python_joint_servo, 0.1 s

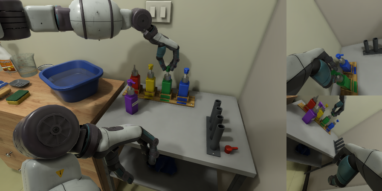R joints 16 -4 -52 138 -67 -115 19, 374 -19 911, 0 -39 -92, 95 -29 13, 50, tips 22 23 154, 30 93 155, 6 93 154. L joints 105 37 -89 83 87 -46 -3, 856 70 979, 3 -5 -100, -67 74 -5, 11, tips 17 -43 152, 32 -75 154, 5 -73 154. Torso joints 479. Base. Camera 163 -145 1306, 74 37 -57, 44 -90 -2
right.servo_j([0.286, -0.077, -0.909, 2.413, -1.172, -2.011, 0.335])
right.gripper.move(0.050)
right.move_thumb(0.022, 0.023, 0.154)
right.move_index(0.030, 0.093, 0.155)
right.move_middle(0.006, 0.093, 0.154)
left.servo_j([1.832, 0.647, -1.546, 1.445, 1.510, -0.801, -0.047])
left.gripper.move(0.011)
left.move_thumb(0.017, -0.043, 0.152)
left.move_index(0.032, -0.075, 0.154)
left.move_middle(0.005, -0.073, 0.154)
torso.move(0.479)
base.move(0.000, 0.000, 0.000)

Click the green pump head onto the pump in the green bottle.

right.servo_j([0.294, -0.081, -0.903, 2.410, -1.168, -2.011, 0.329])
right.move_index(0.030, 0.092, 0.155)
right.move_middle(0.006, 0.094, 0.154)
left.servo_j([1.818, 0.639, -1.553, 1.427, 1.513, -0.801, -0.059])
left.gripper.move(0.001)
left.move_thumb(0.026, -0.078, 0.137)
left.move_index(0.029, -0.051, 0.145)
left.move_middle(0.007, -0.061, 0.149)
torso.move(0.477)
